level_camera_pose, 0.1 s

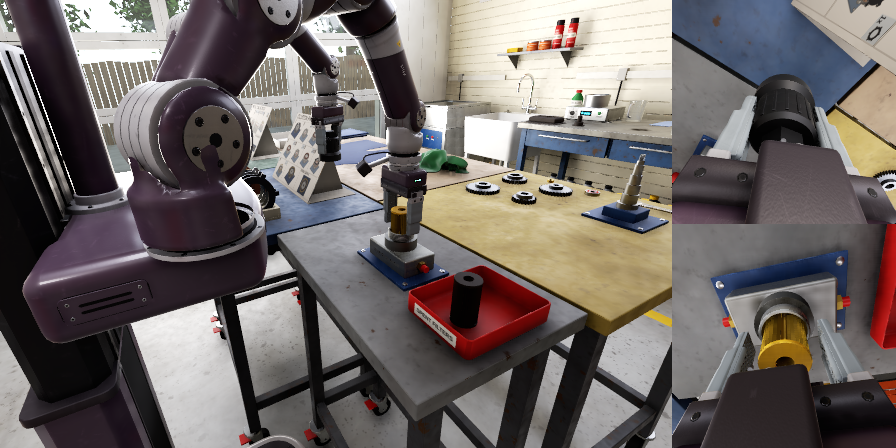R 129 302 685, -1 100 0, 45 1 -89, 70. L -30 203 1050, 0 100 -1, 63 1 77, 58. Base. Camera 407, -2 40 92, 100 5 0
R532576421499600500545501411070 L493551513500600499563501577058 B500500500

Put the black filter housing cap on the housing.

R532574421500600501545501411070 L493551511499600500563501577048
